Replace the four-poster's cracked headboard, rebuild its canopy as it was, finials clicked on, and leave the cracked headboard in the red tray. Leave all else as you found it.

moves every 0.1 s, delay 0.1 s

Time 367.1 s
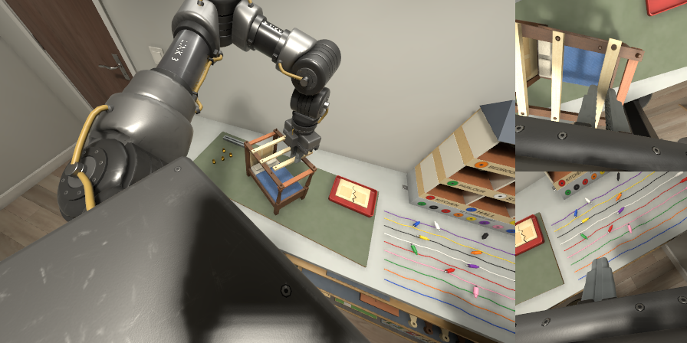C553 R636613249537582544576501435000e641529171 L530619350500600500551500414013e479526368 E546553

L495507503
L499508500
L500506500
hold
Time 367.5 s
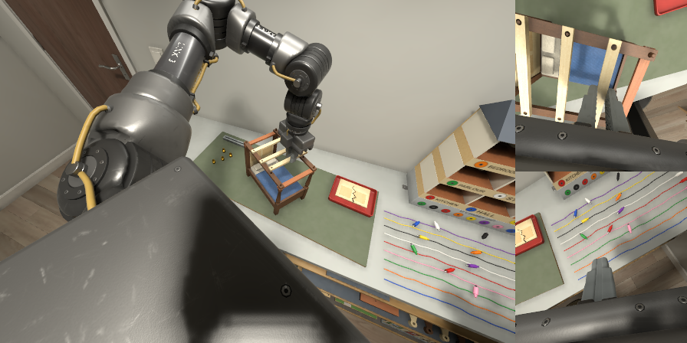C553 R636613249537582544576501435000e640529171 L528622351500600500552500415013e475528370 E546553

hold
hold
L500503499
L500507499500500501500
L500510499
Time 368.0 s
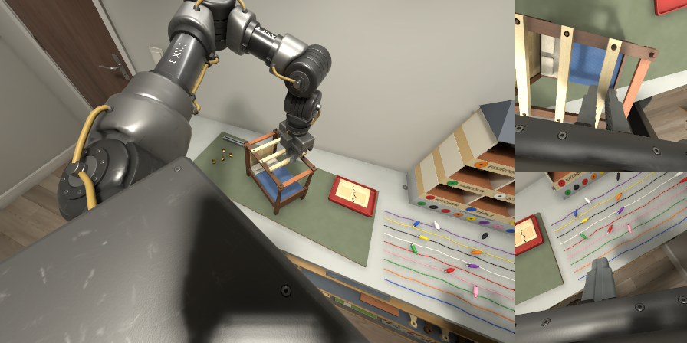C553 R636613249537582544576501435000e640529171 L528623351500600500552500415013e475529370 E546553

L500510500
L500509500
L500508500
L500505500
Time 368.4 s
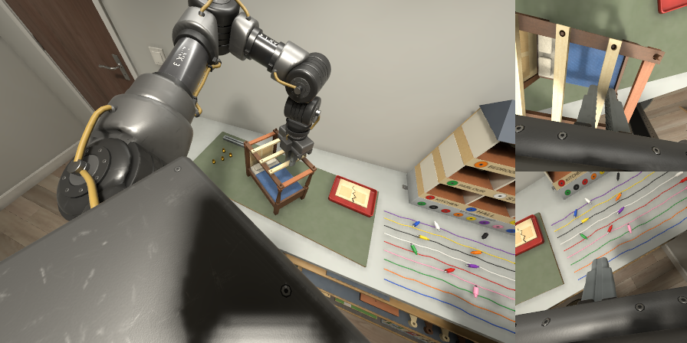C553 R636613249537582544576501435000e640529171 L528626351499600500552500415013e477531370 E546553

hold
hold
L500501500500500500517
hold
